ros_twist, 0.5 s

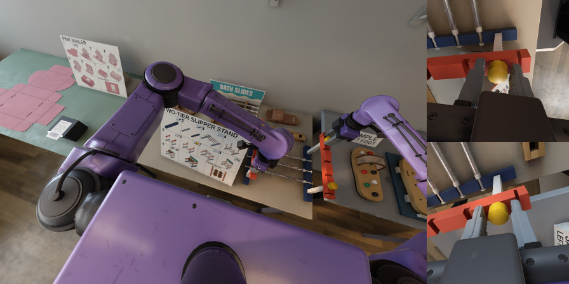R 551 -389 188, 0 1 -100, 99 -12 0, 36. L 331 -96 187, 0 0 -100, -97 26 0, 36. Base. Head 17 63. Camera 111 18 750, 43 13 -89, 30 -96 0

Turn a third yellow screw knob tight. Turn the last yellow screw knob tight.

right_twist: {linear: {x: 0.000, y: 0.000, z: 0.000}, angular: {x: -0.01, y: 0.00, z: 2.06}}
right_gripper: {position: 0.036}
left_twist: {linear: {x: 0.000, y: 0.001, z: 0.001}, angular: {x: -0.01, y: 0.00, z: 2.08}}
left_gripper: {position: 0.036}
cmd_vel: {linear: {x: 0.000, y: 0.000}, angular: {z: 0.000}}
head: {pan: 0.00, tilt: 0.00}
